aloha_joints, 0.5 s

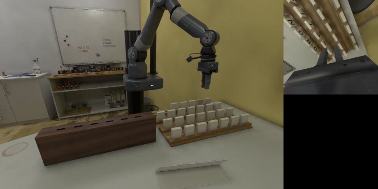R joints -35 43 83 -1 52 -43, 463 284 182, 5 1 -100, -98 19 -4, 24. Torso joints 534. Base. Camera 1018 -149 359, -93 17 -32, 19 98 -3
[-0.619, 0.751, 1.443, -0.018, 0.901, -0.747, 0.22, 0.534, 0.000, 0.000, 0.000]

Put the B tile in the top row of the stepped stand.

[-0.572, 1.019, 1.213, 0.001, 0.908, -1.058, 0.19, 0.534, 0.000, 0.000, 0.000]
